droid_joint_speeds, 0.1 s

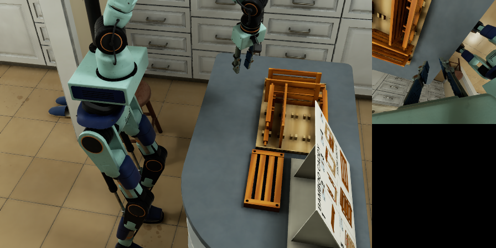R joints -21 25 -25 102 26 64 34, 477 75 227, -11 22 -97, -76 -65 -6, 35. Torso joints 424. Base. Camera 577 -1245 1130, -17 72 -67, 98 20 -4

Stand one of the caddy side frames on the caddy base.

[0.59, 0.57, -0.07, -0.56, 0.60, 0.32, 0.34, 0.75, 0.000, 0.000, 0.000, 0.00]
